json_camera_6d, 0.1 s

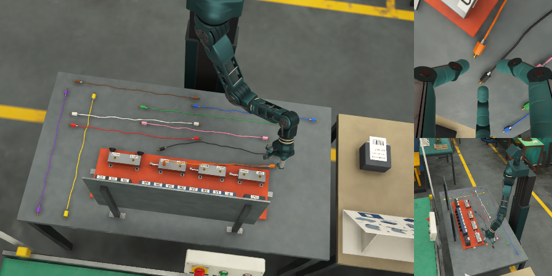R 310 84 1995, -6 38 92, -1 -92 39, 46, tips 0 -31 153, 27 16 152, -27 16 153. Base. Camera 1927, 6 -38 -92
{"arm": {"position": [0.310, 0.084, 1.995], "rotation": [-0.998, -0.015, -0.060, -0.009, -0.923, 0.385], "gripper": 0.046, "thumb": [0.000, -0.031, 0.153], "index": [0.027, 0.016, 0.152], "middle": [-0.027, 0.016, 0.153]}, "base": [0.000, 0.000, 0.000]}

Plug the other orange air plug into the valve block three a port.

{"arm": {"position": [0.307, 0.090, 2.002], "rotation": [-0.998, -0.015, -0.060, -0.009, -0.923, 0.385], "gripper": 0.046, "thumb": [0.000, -0.032, 0.153], "index": [0.027, 0.016, 0.153], "middle": [-0.027, 0.016, 0.153]}, "base": [0.000, 0.000, 0.000]}
